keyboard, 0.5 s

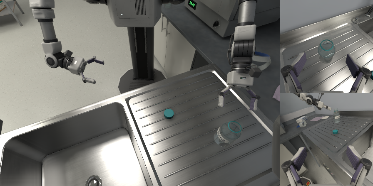R -219 522 509, 95 19 -25, -29 19 -94, 96. L 322 523 294, -15 56 -81, -98 0 18, 96. Camera 685, -5 81 59, 100 6 0

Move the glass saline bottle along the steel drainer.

L> a3 f21 s14
